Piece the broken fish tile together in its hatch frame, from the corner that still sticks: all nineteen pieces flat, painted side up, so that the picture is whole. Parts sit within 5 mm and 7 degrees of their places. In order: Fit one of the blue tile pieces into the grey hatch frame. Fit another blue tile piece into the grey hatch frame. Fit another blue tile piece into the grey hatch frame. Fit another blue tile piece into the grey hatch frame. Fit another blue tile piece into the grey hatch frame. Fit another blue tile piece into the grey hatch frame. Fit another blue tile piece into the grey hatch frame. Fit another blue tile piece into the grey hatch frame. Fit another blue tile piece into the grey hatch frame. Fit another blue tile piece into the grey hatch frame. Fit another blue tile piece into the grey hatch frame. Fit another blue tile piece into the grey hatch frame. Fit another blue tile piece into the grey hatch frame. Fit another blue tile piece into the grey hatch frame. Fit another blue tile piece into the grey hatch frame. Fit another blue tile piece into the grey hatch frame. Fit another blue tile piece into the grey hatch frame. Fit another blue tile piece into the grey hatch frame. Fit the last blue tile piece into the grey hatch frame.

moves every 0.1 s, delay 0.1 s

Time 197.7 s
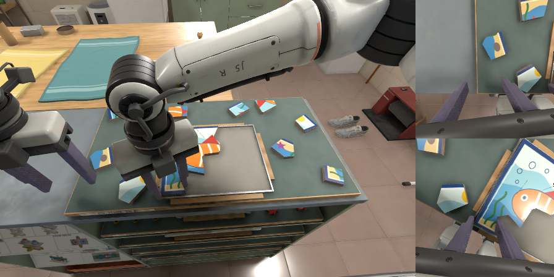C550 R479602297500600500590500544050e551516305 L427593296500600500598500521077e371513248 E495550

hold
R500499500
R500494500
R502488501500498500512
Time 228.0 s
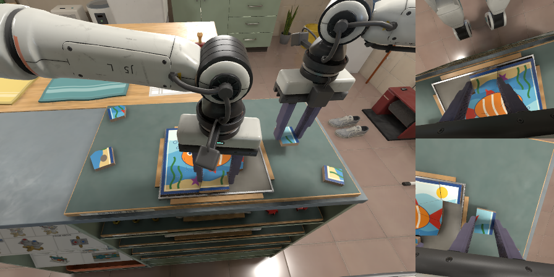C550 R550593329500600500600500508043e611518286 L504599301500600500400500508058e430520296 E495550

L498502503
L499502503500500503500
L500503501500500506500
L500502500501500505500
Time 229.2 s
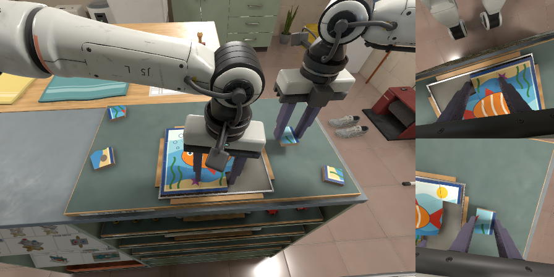C550 R550593329500600500600500508043e611518286 L504599302494600501400494507069e434519296 E495550

R492501499 L474487506499479499500
R487502499 L461492509500468498500
R485503499 L451497511500459498500
R484502498 L447500511500456499500
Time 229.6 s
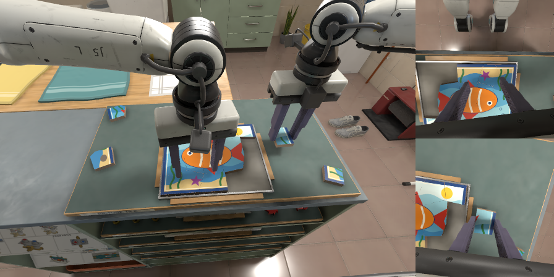C550 R546594328500600500600500508043e610518288 L490595305496600499405496470069e423516294 E495550

R484502498 L447500511501456499500
R484501498 L447500512501456499500e457496477
R484500498 L447500512501456499500
R484500498e489494506 L447500512501455500500
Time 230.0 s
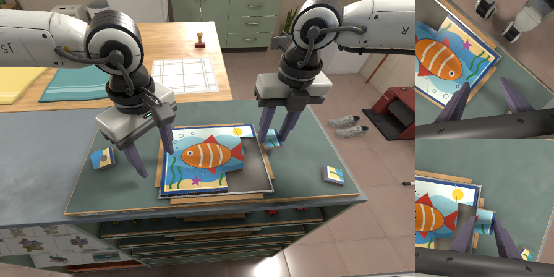C550 R539595328500600500600500508043e605518291 L467595311499600498445498416069e401515285 E495550

R484500498 L447500512501455500500
R484502498 L447504512501456500500
R484504498 L449507512501458501500
R487505498 L457509510501464501500
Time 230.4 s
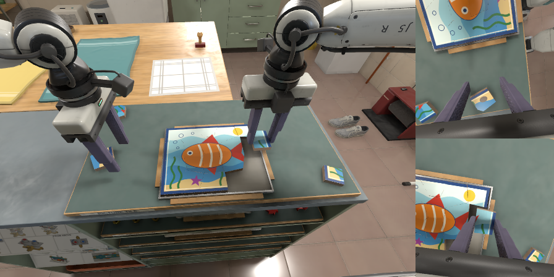C550 R532595327500600500600500508043e600516294 L444596316501600500510499400069e385517273 E495550

R491505499 L468508507500473501500e489501487
R495504499 L483505503500486501500e495498493
L495501502e499501499
Le500500500
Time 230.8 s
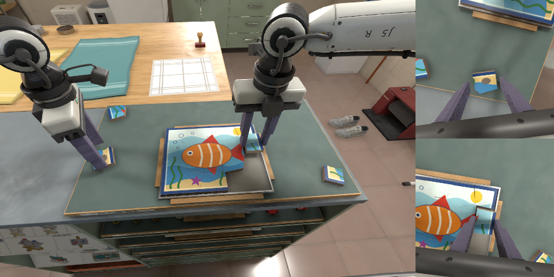C550 R529597326500600500600500508043e596516296 L432599318500600500542500409069e380518266 E495550

hold
L501500500500500500500
hold
R500500500 L500501500
R500504501 L500505499
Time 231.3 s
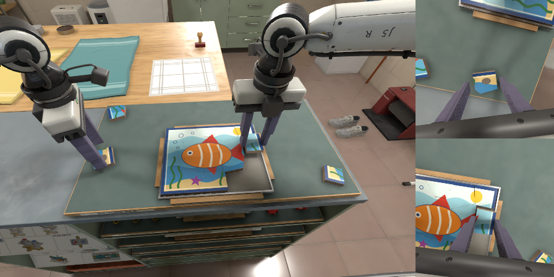C550 R529597326500600500600500508043e596516296 L433599318500600500542500409069e380518267 E495550

R500508501 L501508499
R498507501 L501509499
R497503501500500501500 L501507500
R498502501500500505500 L500504500
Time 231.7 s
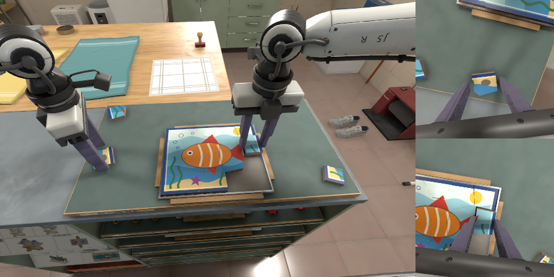C550 R529599327500600500600500508043e596518297 L433601318500600500542500409069e380519267 E495550

R500503501500500509500
R501503500500500507500
R500502501500500503507 L500500500500500500484
hold
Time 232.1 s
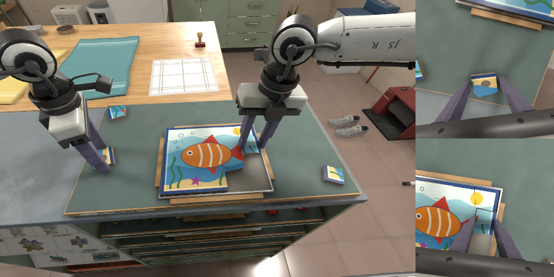C550 R528601327491600500599509508043e601520295 L433602318500600500542500409069e380520267 E495550

hold
hold
hold
hold
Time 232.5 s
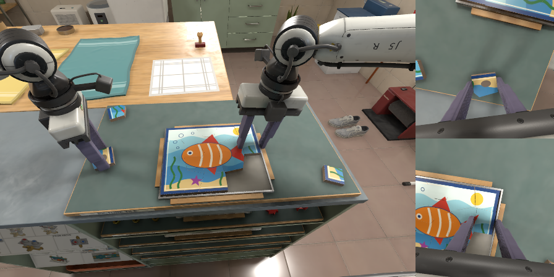C550 R528601327490600500599510508050e601520295 L433602318500600500542500409055e380520267 E495550

R500499500 L500499500
R500493500 L500491500
R501488499500501500505 L502482500500501500500
R508486497500502499500 L513480497500508500500
R517487494500503498500 L526484495500517500500
